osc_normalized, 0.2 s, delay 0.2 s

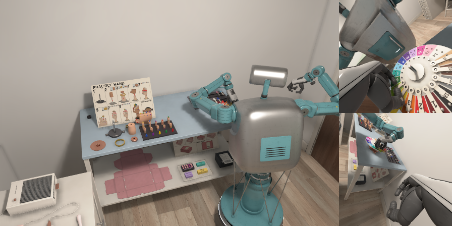R 401 -351 166, 0 0 -100, 67 74 0, 8, tips 17 31 106, 18 63 108, 6 43 74. L 441 86 58, 3 -5 -100, 92 40 1, 6, tips 18 -30 106, 18 -59 108, 7 -44 70. Base. Camera -1197 705 1221, 81 -8 -58, -11 -99 -2

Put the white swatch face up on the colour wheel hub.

[0.000, 0.000, 0.000, 0.000, 0.000, 0.000, 0.83, 0.000, 0.000, 0.000, 0.000, 0.000, 0.000, 0.000, 0.000, 0.000, 0.000, -0.006, 0.121, 0.003, -0.006, 0.049, 0.84, 0.000, 0.000, 0.000, 0.000, 0.000, 0.000, 0.000, -0.004, 0.006, 0.000, 0.000, 0.000]
